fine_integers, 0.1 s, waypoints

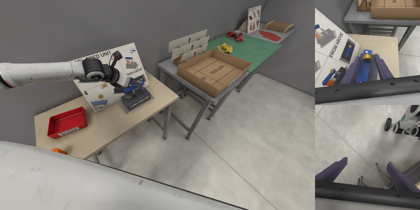R 334 -496 342, 0 0 -100, 0 100 0, 128. L 580 252 151, 66 -26 -71, -36 -93 1, 46. Camera 144 19 545, 61 15 -78, 24 -97 0
33372,-49616,34214,-13,31411,-12,12800,58023,25238,15103,27341,-4988,11226,4621

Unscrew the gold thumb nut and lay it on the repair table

33448,-49567,34211,-15,31409,-11,12800,58060,25222,15134,27331,-5009,11334,621
